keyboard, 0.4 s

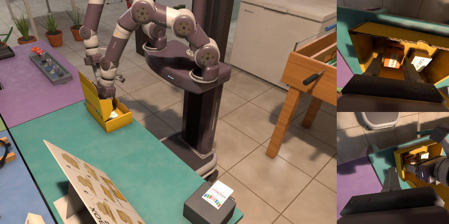R -329 650 1095, 15 94 -31, 58 -34 -74, 0. L -292 728 971, -21 96 -17, 61 -1 -79, 57. Base. Camera 765, 1 61 79, 100 -2 0

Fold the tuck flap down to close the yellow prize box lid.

L> r7 s2 i2 l3
